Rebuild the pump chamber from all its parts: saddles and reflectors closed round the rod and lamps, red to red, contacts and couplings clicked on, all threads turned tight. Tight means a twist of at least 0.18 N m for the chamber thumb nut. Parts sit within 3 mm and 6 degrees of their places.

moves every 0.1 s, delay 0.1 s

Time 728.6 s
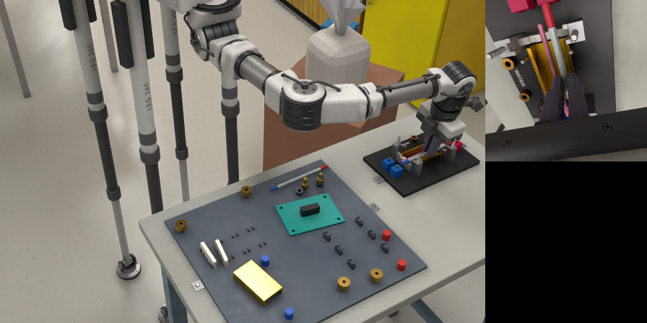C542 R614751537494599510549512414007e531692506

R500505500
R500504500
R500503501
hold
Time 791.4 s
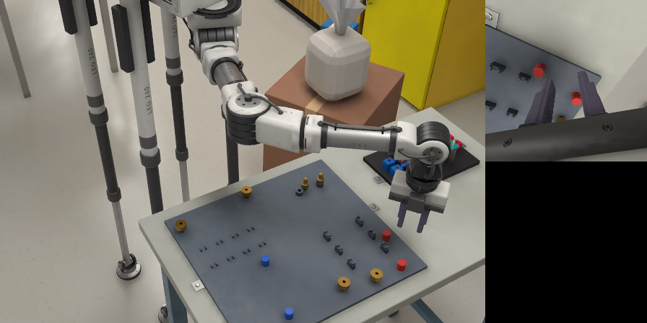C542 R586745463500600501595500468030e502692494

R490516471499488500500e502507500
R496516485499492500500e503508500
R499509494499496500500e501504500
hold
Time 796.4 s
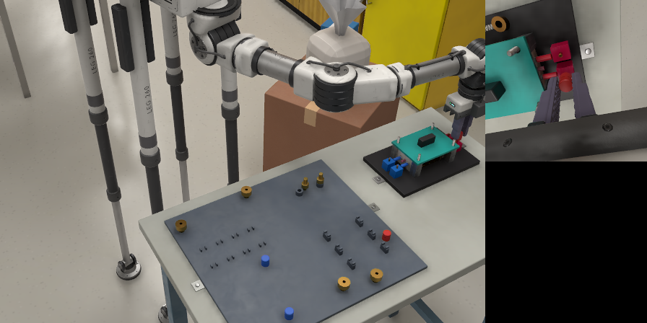C542 R635746549500600500587500550017e549691523

hold
R500502499
R500505499
R500506500
R500506500
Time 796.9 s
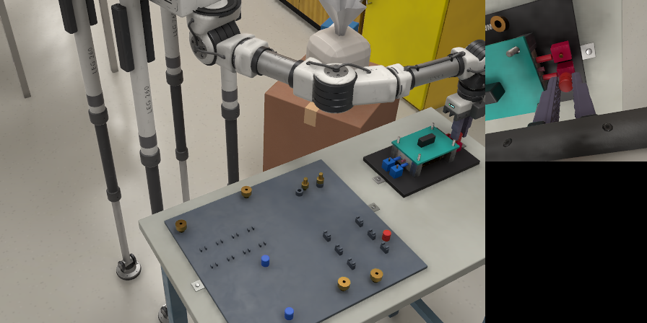C542 R635748549500600500587500550017e549692522

R500506500
R500506500
R500506500
R500506500
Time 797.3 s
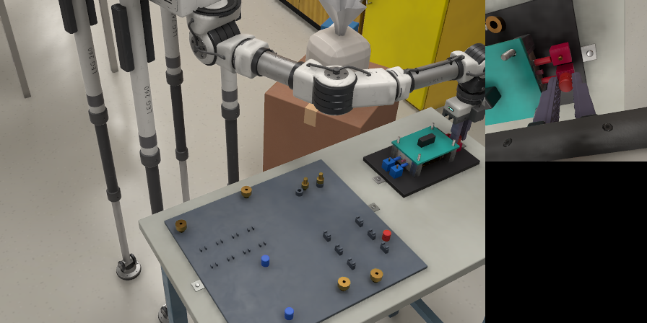C542 R635750549500600500587500550017e549693522

R500508500
R500510500
R500512500
R500514500
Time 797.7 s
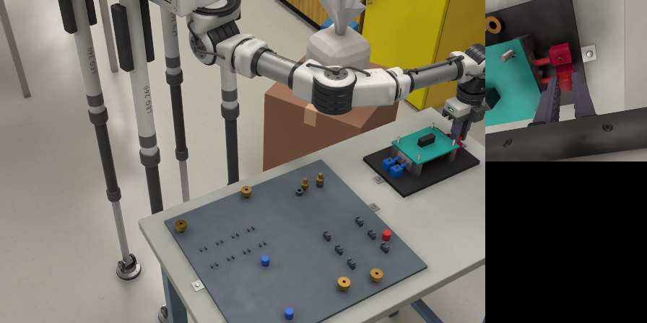C542 R635750549500600500587500550017e549694522

hold
hold
R500510500
R500506500
R500502500
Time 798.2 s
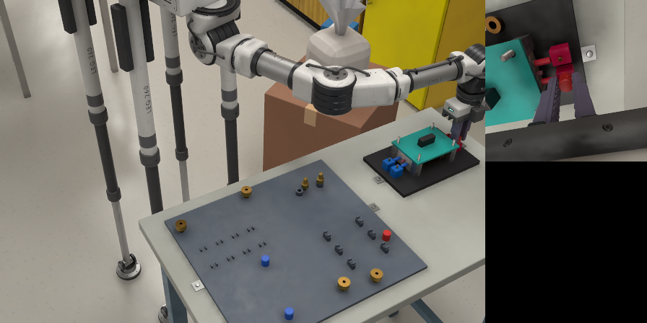C542 R635750549500600500587500550017e549694522

R500499500
R500498500
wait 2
R500498500500500500510
R500498500500500500507
hold
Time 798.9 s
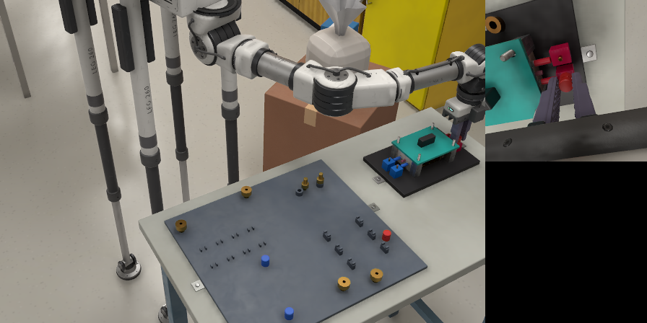C542 R635750549500600500587500550017e549694522

hold
hold
hold
R500494500
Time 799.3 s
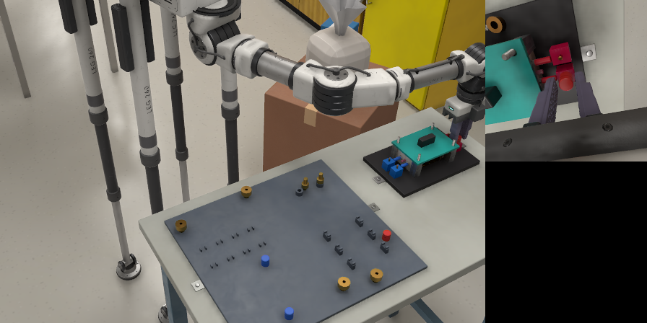C542 R635749549500600500587500550024e549694522

R500481500e500488501
R496470495e496482497
R488466485500499500500e488481489
R479474472500498500506e478487479
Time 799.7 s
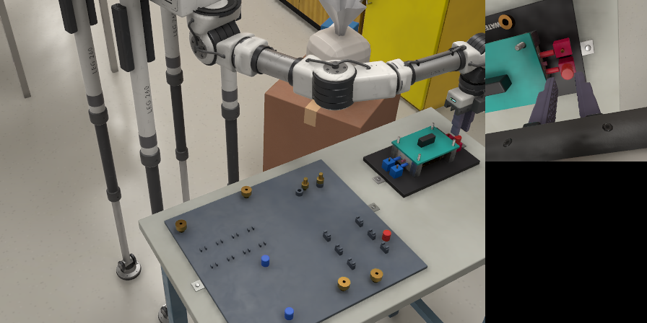C542 R633739546500600500587500550024e547688521

R472487463500497500500e472493473
R468499457500497501500e465499470
R467503455500497501500e463502471
R466503455e462504473
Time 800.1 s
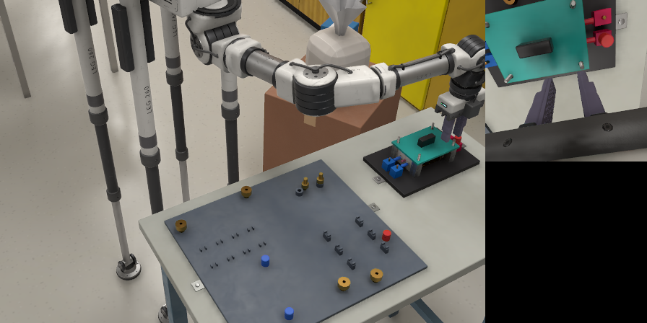C542 R621736530500600500584500554030e534686509

R466503456500497500500e464503476
R467503456500497500500e464502479
R467503456501497500500e463502481
R466503455501497501500e465503484
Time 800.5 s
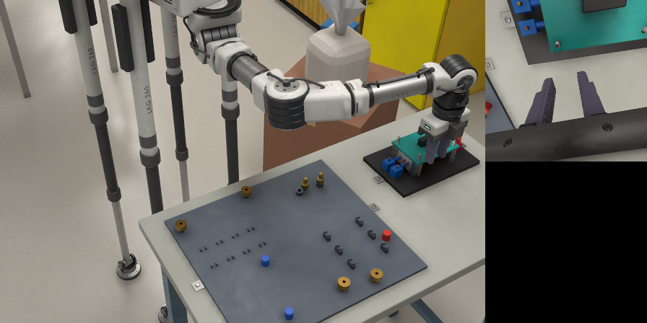C542 R607738512500600500582500557030e518687500

R466502455500497501500e465503486
R467503456499497500500e467502488
R467502456500497500500e466501490
R466503456500497500500e467504491
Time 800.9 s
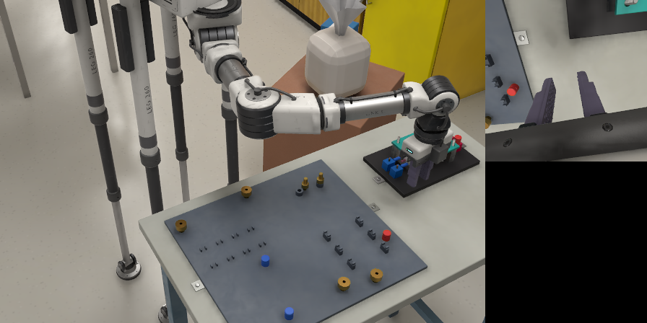C542 R594739494500600500580500561030e504688495

R466502455500497500500e468502493
R469508458
R472519463500498501500
R480525474500498501500
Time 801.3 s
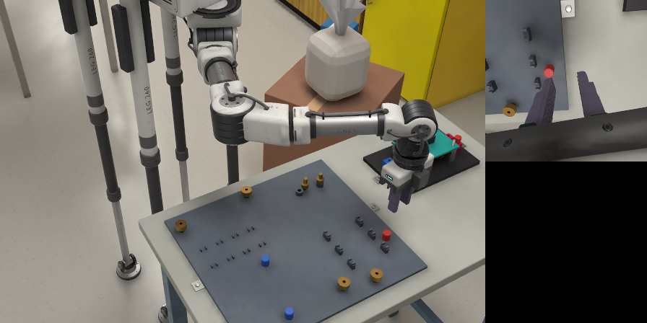C542 R581742477500600501578499563030e493691492

R490528487
R498522497
hold
hold
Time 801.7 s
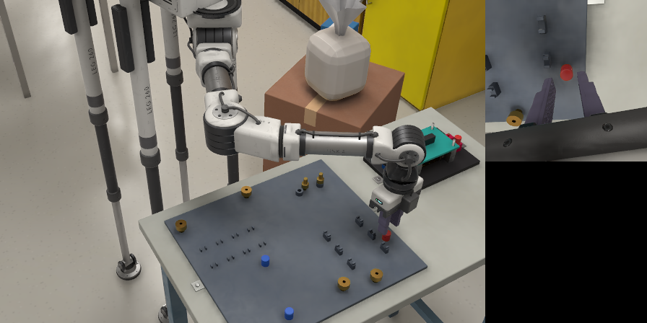C542 R578751473500600501577500564030e491696492

R500500500
hold
R500504500
R500509501
R500514501e500503500
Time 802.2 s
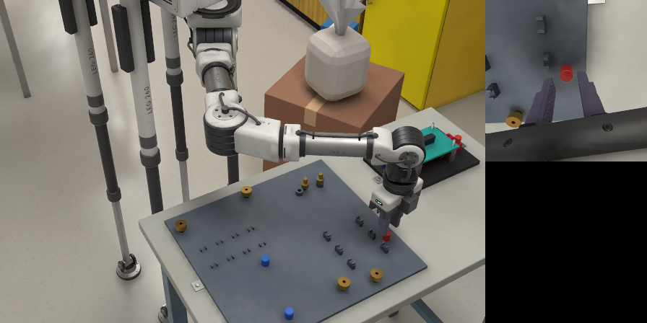C542 R578752473500600501577500564030e491697492

R500515500
R500511500
R500507500
hold
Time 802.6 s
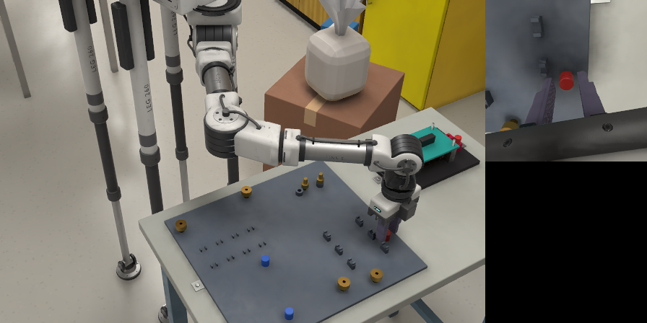C542 R578757474500600501577500564030e491698492

hold
R500499501500500499470
hold
R500500500
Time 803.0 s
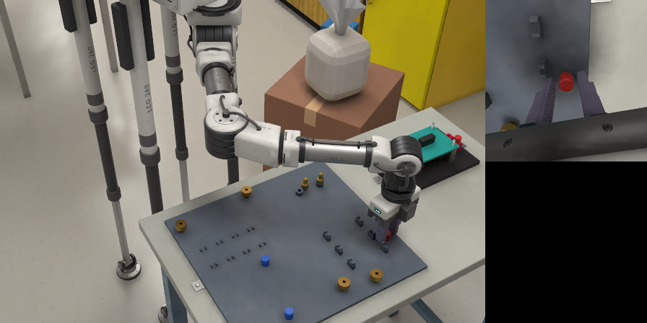C542 R579757474500600501577499564030e490699492

hold
hold
hold
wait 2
R500487500
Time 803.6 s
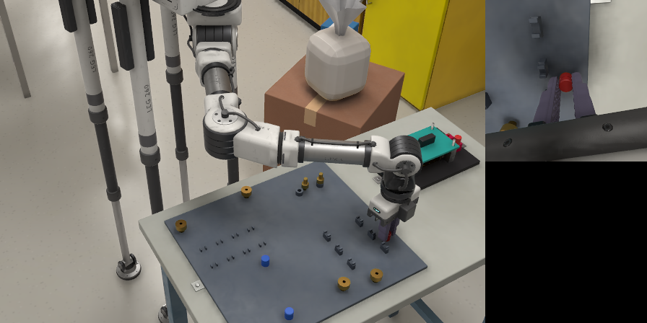C542 R579757474501600501577499564017e490699492

R501472500
R503457504
R507454511e509476501
R516465526500502501500e514478503
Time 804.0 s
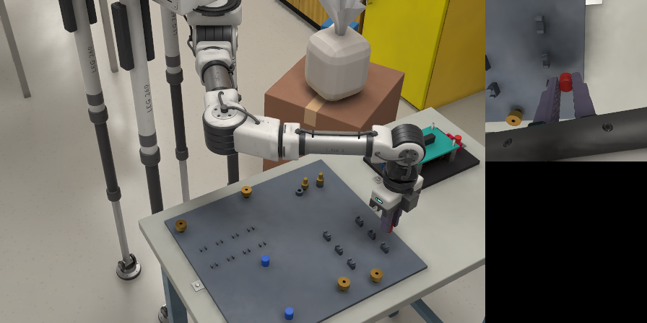C542 R579745475501600500577499564017e491692492

R526481539500503501500e523488504
R531493547500503500500e527495505
R532496548500502500500e528498506
R531498548500503500500e531497508
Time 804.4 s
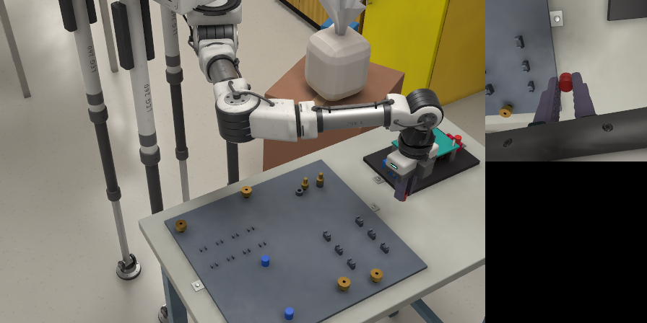C542 R590737490500600500579500561017e502688494

R532496549e533496510
R531497549500503500500e532498511
R531496548500503499500e535497513
R531496548500503499500e535496515
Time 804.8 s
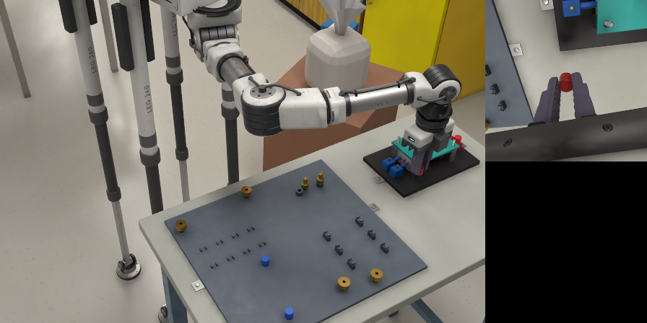C542 R602736510500600500582500558017e515687499

R531497548500503500500e536496518
R531496548501503500500e539496521
R531497548501503500500e538499523
R531496548500503499500e537498525
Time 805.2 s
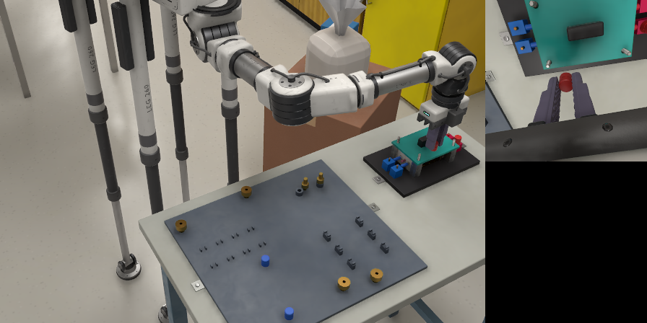C542 R615734530500600501584500554017e531685507

R531497548e537497528
R531498546500502500500e534497530
R528503543500503500500e532501530
R520515530e522507521
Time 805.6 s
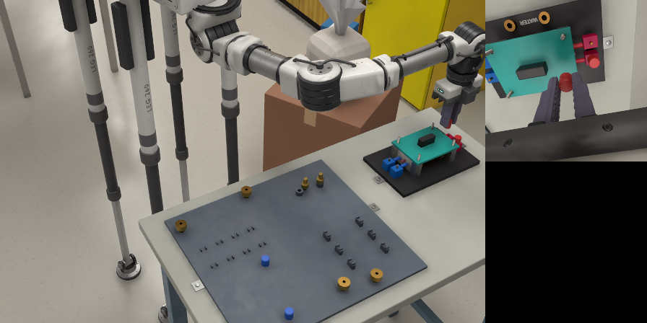C542 R627733549499600500586500551017e545685519

R511526517e511514510
R504531505e502516501
R501528502e500515499
R500517500e498508498
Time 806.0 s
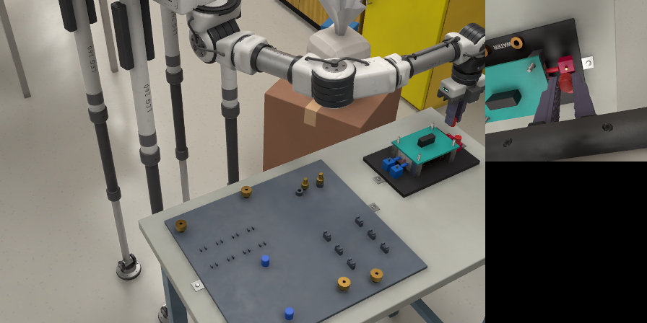C542 R632743555500600500586500550017e548690522

R499506500500501500500
hold
hold
R500500500
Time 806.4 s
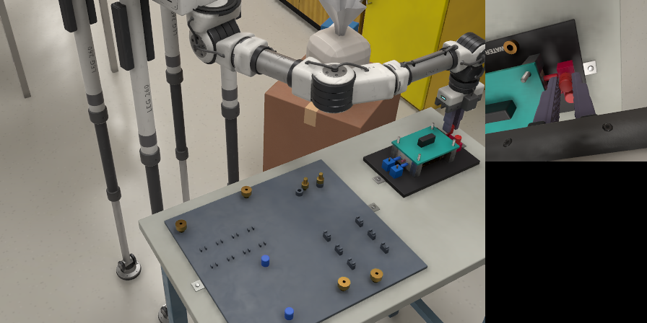C542 R631746555500600500587500549017e548691521

R500503500
R500505500
R500506500
R500506500
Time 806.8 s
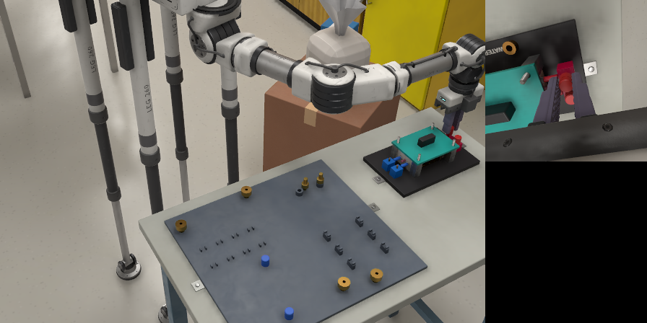C542 R631748555500600500587500549017e548692521

R500506500
R500506500
R500506500
R500506500
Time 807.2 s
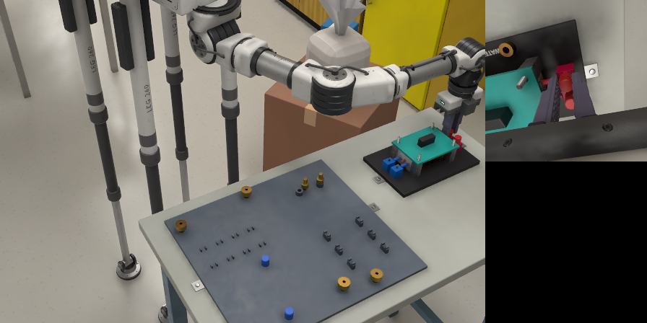C542 R631750555500600500587500549017e548693521

R500508500
R500510500
R500512500
R500514500
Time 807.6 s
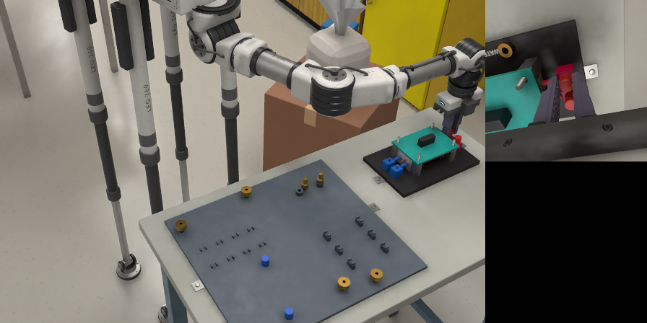C542 R632750555500600500587499549017e548693521

hold
hold
R500510500
R500506500
R500502500
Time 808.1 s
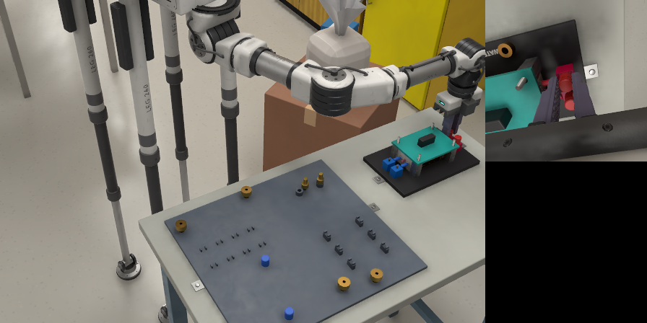C542 R632750555500600500587500549017e548694521

R500499500
R500498500
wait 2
R500498500500500500510
R500498500500500500507
hold
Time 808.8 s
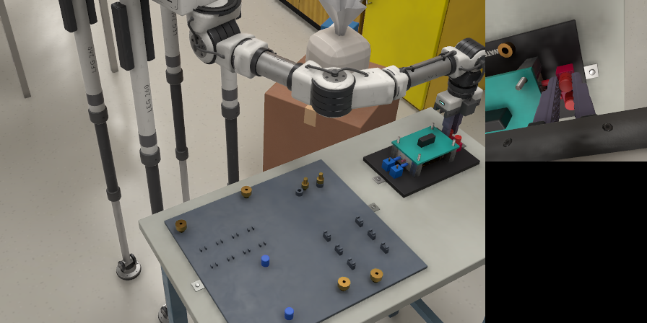C542 R632750555500600501587500549017e548694521

hold
hold
hold
R500494500e501492501
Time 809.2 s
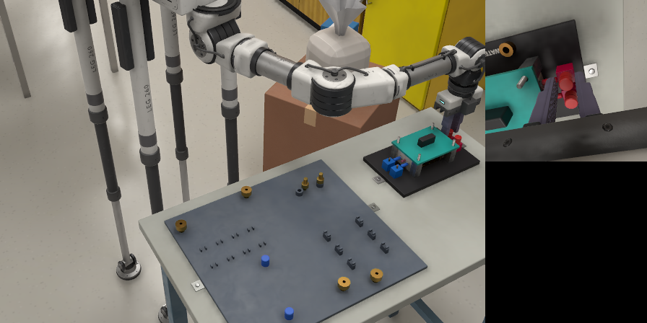C542 R632749555500600500587500549024e548693521

R500481500
R496467497
R490459492
R479467482500501500507
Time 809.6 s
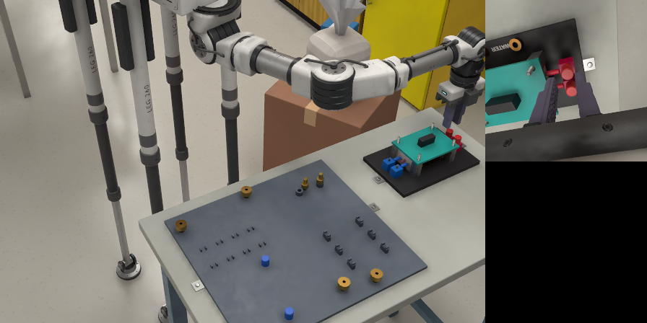C542 R630738554500600500587500550024e547687520

R468484472e469490472
R459500466500502501500e460498466
R457505464e457502467
R457506464501502501500e456504470
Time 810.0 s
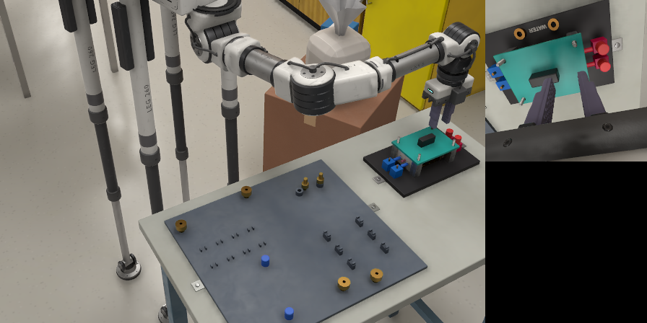C542 R615735542500600500588500548031e532685508

R457506464e452504472
R456505464500502500500e451505475
R456505464e452505479
R457505464500502501500e453503483
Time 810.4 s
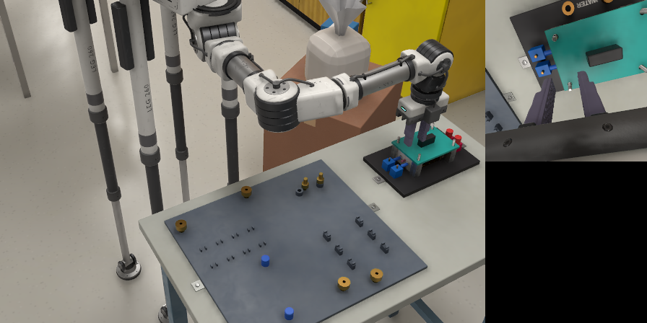C542 R597737527501600500589499546031e512687497

R457505464500502501500
R457505464
R457505464500502500500e449505491
R457505464e450505494
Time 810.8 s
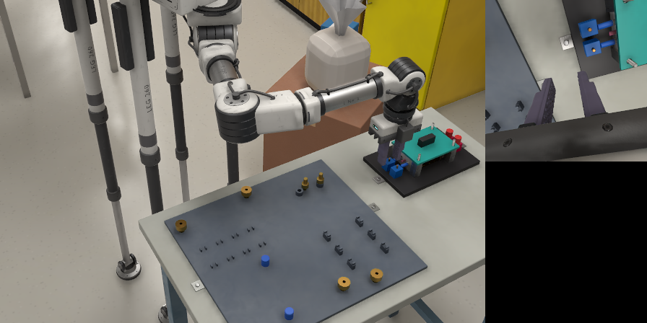C542 R580739512501600500590499543031e492689492

R456505464500502501500e451505497
R457505464e454503500
R457506464500502501500e455503503
R457505464500502500500e455504504
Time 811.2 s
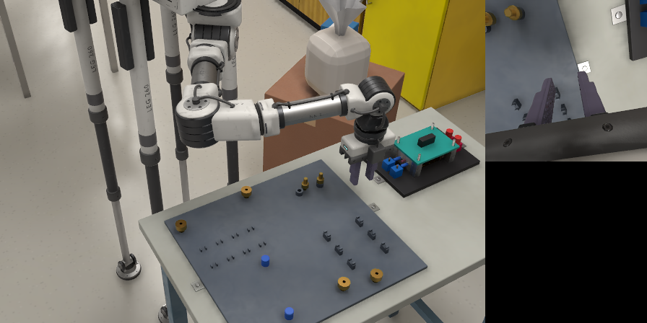C542 R562741498500600500591500541031e472691492

R456504464500502500500e457506507
R457503464e460504508
R457507465500502501500e462507509
R457504464e465502511
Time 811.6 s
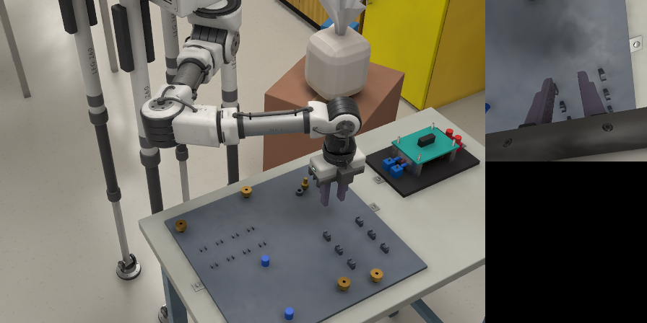C542 R544742483500600501592499539031e455693495

R456507464500502500500e466502512
R457505464500502500500
R457504464
R457505465500502500500
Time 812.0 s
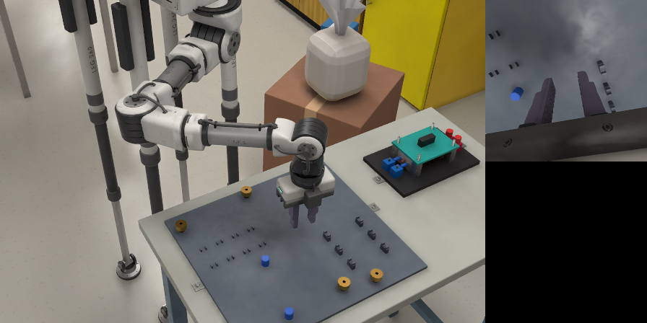C542 R527745468500600501593499537031e443695500

R457505465e478501511
R464508470499502501500
R475514479
R488515490500501500500
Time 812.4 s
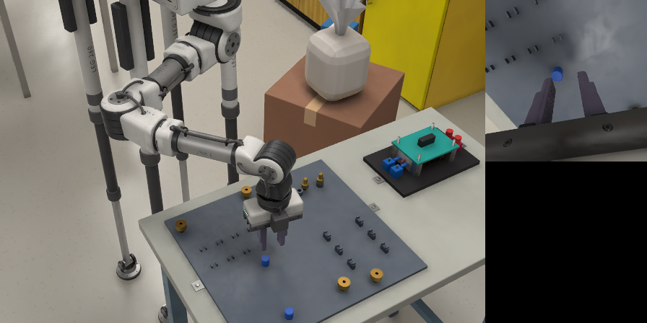C542 R512748456500600500594500534031e436696503

R495509496
hold
hold
hold
hold
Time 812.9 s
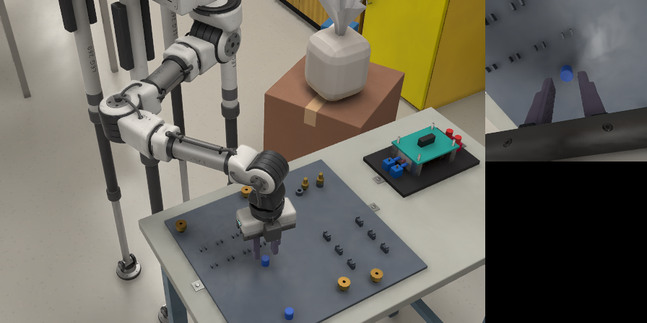C542 R511751455501600501594499534031e435698504

R501506500
R501513500
R501516500
R500514500
